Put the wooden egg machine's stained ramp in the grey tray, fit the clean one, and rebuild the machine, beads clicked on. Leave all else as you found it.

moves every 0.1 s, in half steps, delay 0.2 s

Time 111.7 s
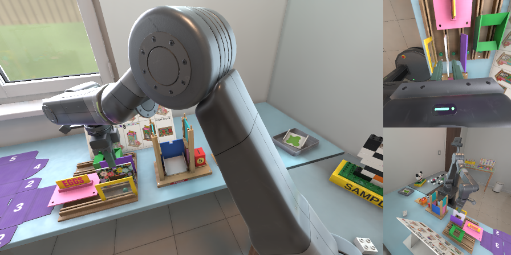C532 R427601355500600500472500596023e496509303

R504518500
R504536498
R502540498
R500532498
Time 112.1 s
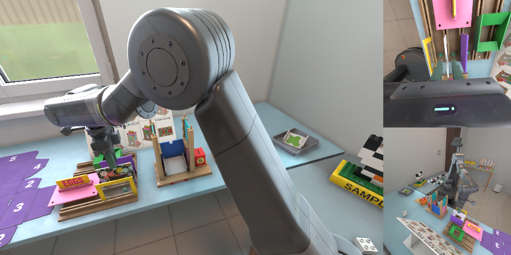C532 R428607355500600500472500596023e495510303

R502516498
hold
R502498500
R502498500500500500477
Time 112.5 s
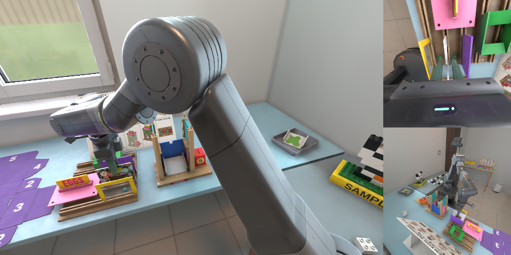C532 R428610355500600500472500596023e494511304

hold
hold
hold
hold
hold
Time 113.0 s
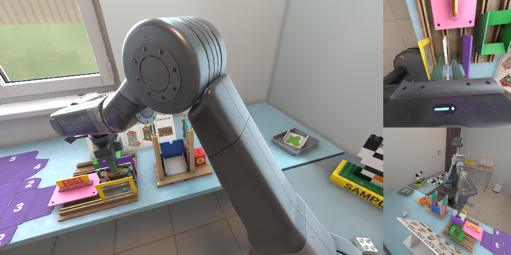C532 R427610355500600500472500596005e493511304

hold
hold
R502474498
R504448498
R512422501
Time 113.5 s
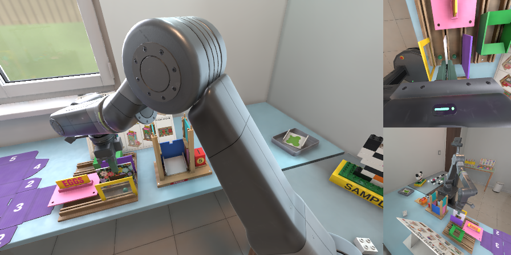C532 R427608355500600500472500596003e494511304

R520406504
R530398504502500498500
R536398505
R538400507500502498500
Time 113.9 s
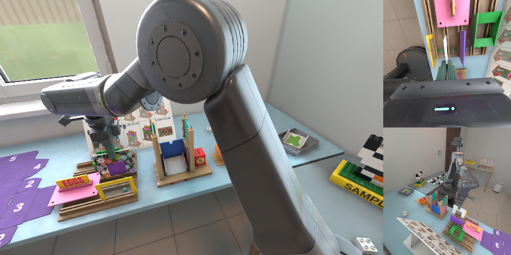C532 R432587356501600501472500596003e501505301

R536400507
R536400507500500498500
R538400505500498496500
R538402507
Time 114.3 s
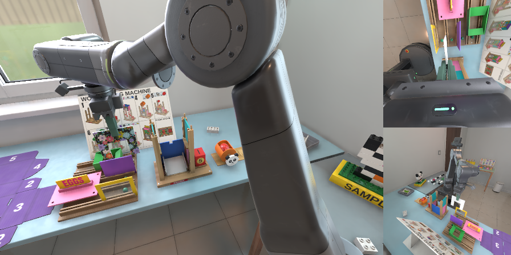C532 R438568358501600501472500596003e509501299

R538408507500500498500
R538424507
R540444507502500498500
R550472508
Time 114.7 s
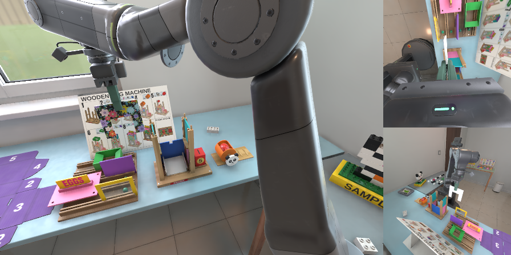C532 R447548359503600501472500596003e514499298

R561494511500500498500
R579508514
R593514519500500498500
R597516518
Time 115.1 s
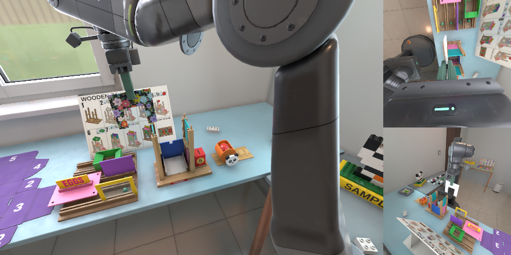C532 R459547362504600501472500596003e522495296

R587516517
R565514511
R542510507500500498500
R520506504
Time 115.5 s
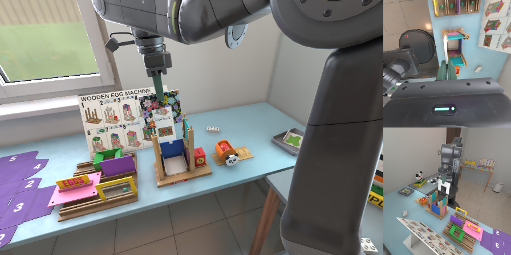C532 R477550365505600501472500596003e532492293

R508502501
hold
hold
R500512500
R502526500
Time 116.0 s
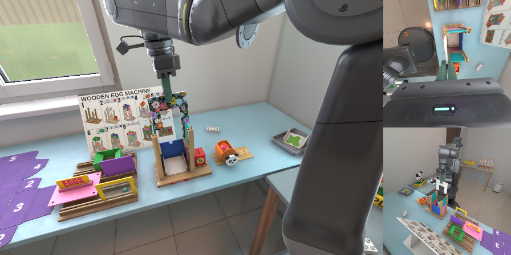C532 R479551366506600501472500596003e533492292

R502528498
R502520498
R498510498
R496506498
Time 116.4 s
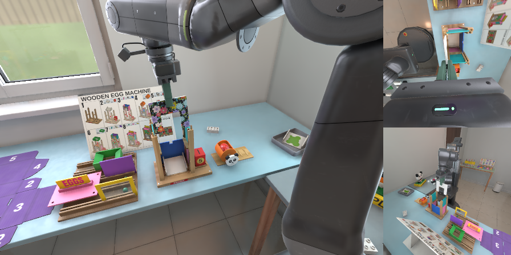C532 R479556366506600501472500596003e533492292

R500504498500500502500
R506506500500500506500
R508506501497500510500
R506506500497500508500
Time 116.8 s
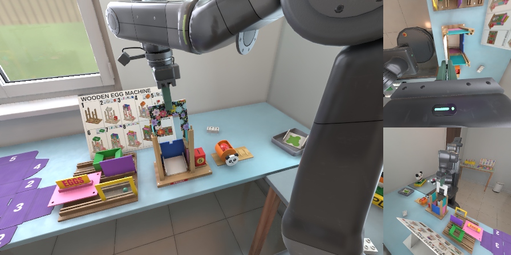C532 R479558366505600501472500596003e533492292

R504502500500500504500
R502500498
hold
hold
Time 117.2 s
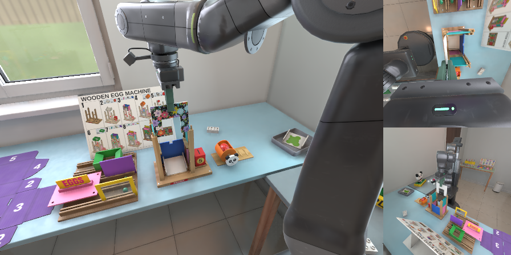C532 R480559366500600500472500596003e534492292

R502518500
R504540500
R504558500
R504570498
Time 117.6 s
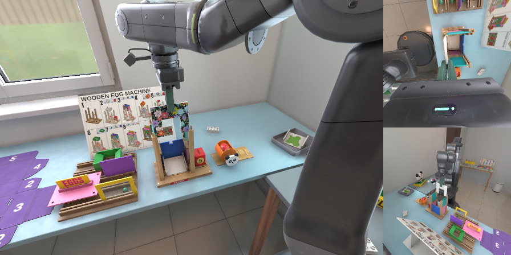C532 R480563366500600500472500596003e534492292

R502578498
R502580500
R502582500
R502582498
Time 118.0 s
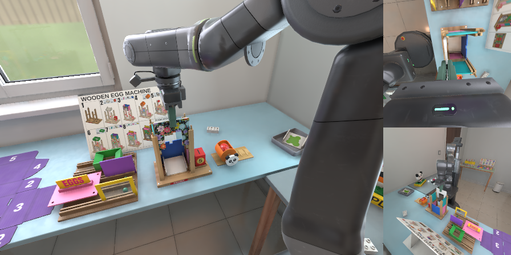C532 R480579366500600500472500596003e531493295

R502582498
R502580498
R502572500
R502560500
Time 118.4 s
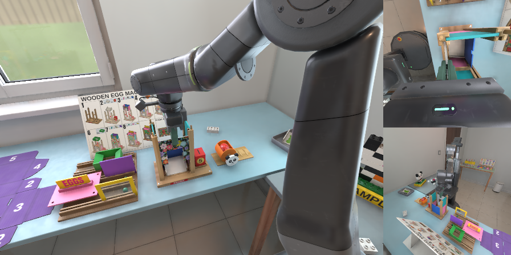C532 R480598366500600500472500596003e526495299

R502544500
R502528498500500500516
R502512498
hold
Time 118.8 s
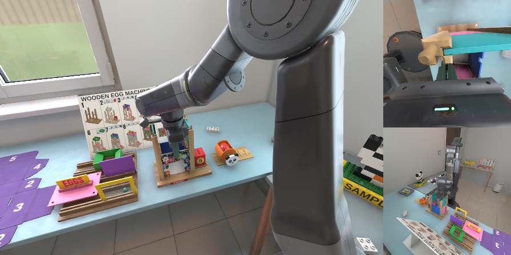C532 R480608366500600500472500596003e523497303

hold
hold
hold
hold
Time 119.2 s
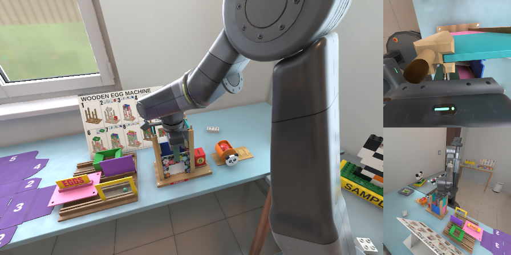C532 R480608366500600500472500596019e523497303

hold
R502472500
R502442500
R502414498
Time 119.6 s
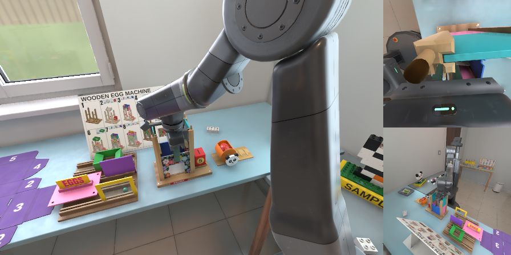C532 R480607366500600500472500596019e523497302

R500398498
R500388498
R502388500
R510398503
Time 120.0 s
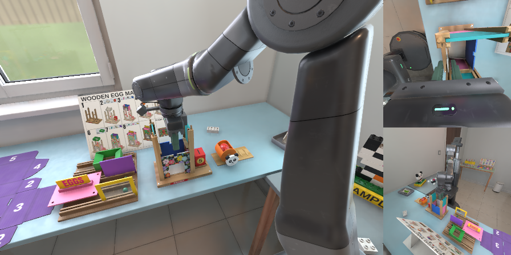C532 R480589366500600500472500596019e530493296

R523412510500500500540
R550446524500500500540
R575480538500500500540
R591514547500500500540
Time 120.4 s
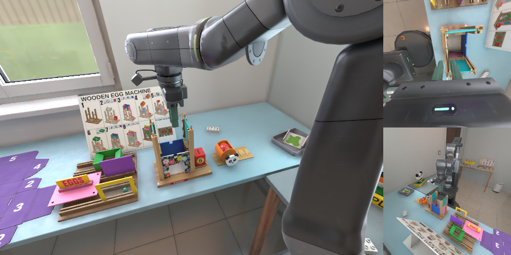C532 R483568368500600501472499596019e535492293

R591536547500500500535
R583558543
R573572538
R568582533
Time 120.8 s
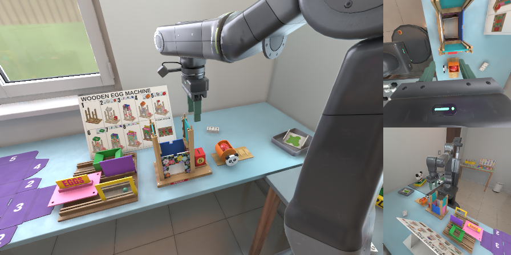C532 R502573378499600500472500596077e538492296

R564586531
R562588531
R562586531
R560580529
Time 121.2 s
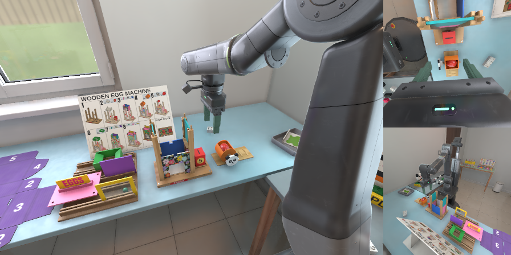C532 R518593386500600500472500596079e538494305

R552572526
R539556519
R525538512
R514518505
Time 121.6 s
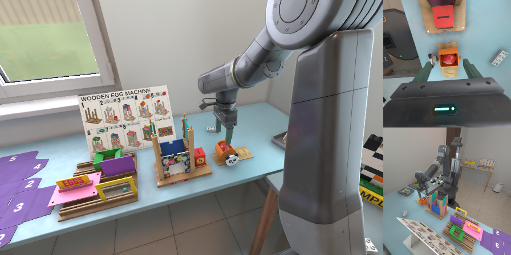C532 R528608392500600500472500596079e538498316

hold
hold
hold
hold
